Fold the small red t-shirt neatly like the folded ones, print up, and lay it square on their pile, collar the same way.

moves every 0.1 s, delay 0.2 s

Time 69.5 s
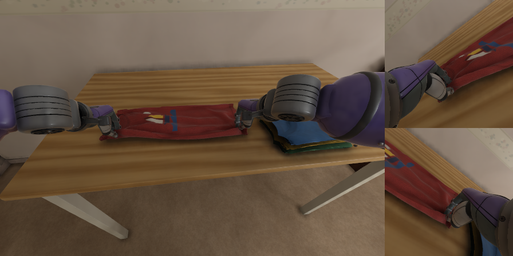C545 R541585338499600507490493599000t515549620i522557625m503555624r487551622e611534274 L440585331500600508510508401000t517457622i523441626m505442625r487447622e387514257 E494545

R499483510501500500500 L498483508501500500500e501494499
R498483511502500500500 L498484509502500500500e502493500
R499484512502500500500t505529482 L499484510502500501500e502494501
R499484513502500501500m501490496 L499483510502500501500
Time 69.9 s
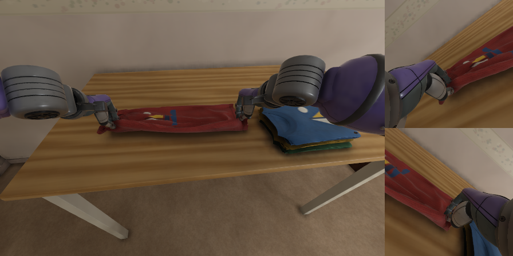C545 R540578342499600509490491599000t515548620i522557625m503555624r487551622e610532276 L439578334499600509510509401000t517457622i523441626m505442625r487447622e387512257 E494545

R499484513503500501500 L499483511503500500500
R499485513503500500500i498474488r500499500 L498485511503500500500
R499486513502500500500m502490495 L498486512502500500500
R499486514502500500500t506530481 L499486512502500500500
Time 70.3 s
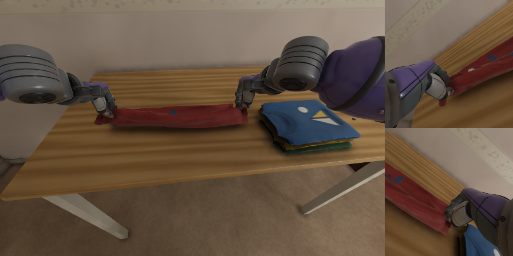C545 R540571347499599512490488599000t515549620i522557625m503554624r487551622e608530278 L439571339499599513510513401000t517457622i523441626m505442625r487447622e388509257 E494545

R499487513503500500500r500499500 L499487511502500500500
R499489512i499474487 L499489510502500500500
R499491511502500501500 L499490510502500500500
R498492510 L499492510502500501500
